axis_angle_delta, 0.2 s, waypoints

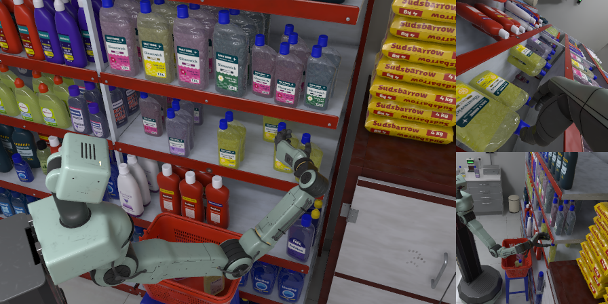R 813 188 1271, 82 56 -13, -57 82 0, 52, tips 20 21 149, 27 92 150, 5 92 150, -16 93 146. Base. Camera -6 -753 2247, 38 67 -64, 87 -50 0

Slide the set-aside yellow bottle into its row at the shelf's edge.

position: 2.3 -0.4 -0.3; rotation: -0.39 0.23 0.89 1.1; gripper: 4.9; thumb: 0.0 0.3 0.0; index: 0.0 -0.2 0.0; middle: 0.0 -0.2 0.0; ring: 0.0 -0.2 0.0
base: 0.0 0.0 0.0
